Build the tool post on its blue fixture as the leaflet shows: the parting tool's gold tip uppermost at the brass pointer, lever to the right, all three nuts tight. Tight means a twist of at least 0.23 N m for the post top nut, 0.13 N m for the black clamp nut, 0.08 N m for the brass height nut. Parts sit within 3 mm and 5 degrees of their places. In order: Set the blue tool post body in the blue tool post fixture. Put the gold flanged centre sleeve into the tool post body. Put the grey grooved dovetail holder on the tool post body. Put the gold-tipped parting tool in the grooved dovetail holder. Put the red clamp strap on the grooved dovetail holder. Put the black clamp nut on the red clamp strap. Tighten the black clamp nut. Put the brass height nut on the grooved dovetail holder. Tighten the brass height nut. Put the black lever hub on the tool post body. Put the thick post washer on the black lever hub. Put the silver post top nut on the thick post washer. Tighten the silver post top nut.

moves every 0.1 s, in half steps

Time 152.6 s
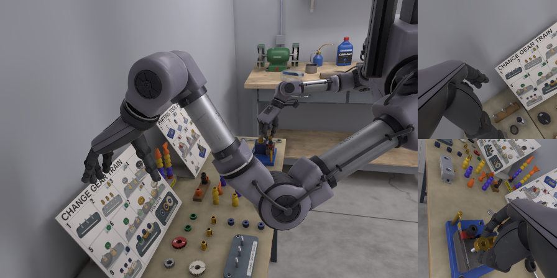C527 R554665568500600500416500446009t515530624i522564625m505545563r488542556l472539551e651604565 L453582376500600500596500473096t515512623i526395624m505394625r484394622l460398603e525597368

R500500500
R501502502
hold
R503506501
R502508499
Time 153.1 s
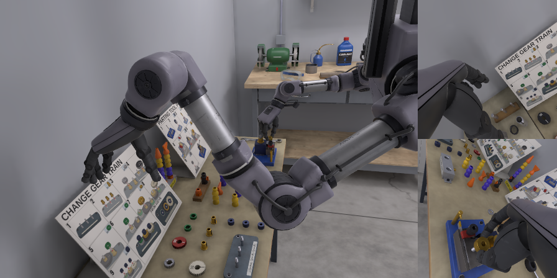C527 R554666568500600500416500446009t515530624i522564625m505545563r488542556l472539551e651605565 L453582376500600500596500473096t515512623i526395624m505394625r484394622l460398603e525597368

R500508500
R500508500
R500508500
R500508500
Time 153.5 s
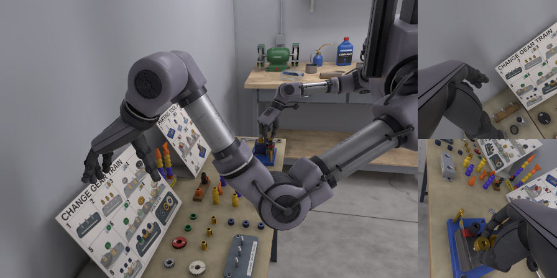C527 R554667568500600500416500446009t515530624i522564625m505545563r488542556l472539551e651606563 L453582376500600500596500473096t515512623i526395624m505394625r484394622l460398603e525597368

R500500500
hold
hold
hold
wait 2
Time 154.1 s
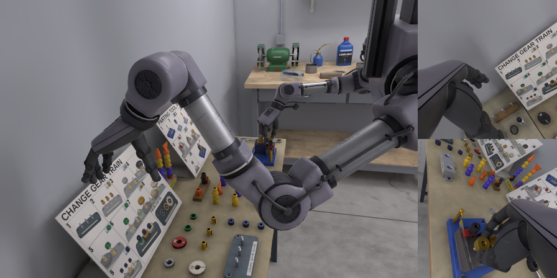C527 R554667568500600500416500446009t515530624i522564625m505545563r488542556l472539551e651606563 L453582376500600500596500473096t515512623i526395624m505394625r484394622l460398603e525597368

R504502502500540500500
R504502502500580500500
R504500500500598500500
R502500499500602500500
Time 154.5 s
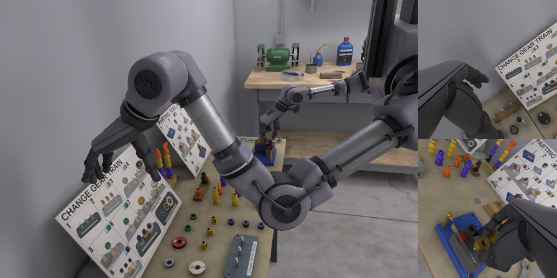C527 R555667568501600500401501488009t515531624i522565625m505545563r488542556l472539551e658607560 L453582376500600500596500473096t515512623i526395624m505394625r484394622l460398603e525597368

R502500499501606502500
R502500499503610501500
R502500499503612501500
R502500499502614499500
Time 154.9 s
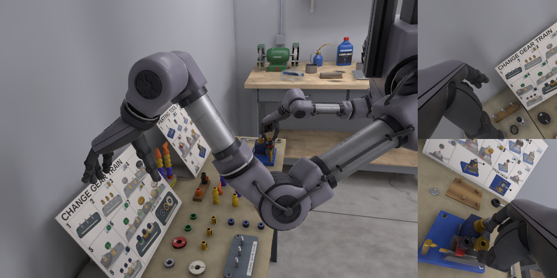C527 R555667568500600499420500560009t515530624i522564625m505545563r488542556l472539551e655629538 L453582376500600500596500473096t515512623i526395624m505394625r484394622l460398603e525597368

R501500497502592499500
R501500497502546499500
hold
R500500500502502499500
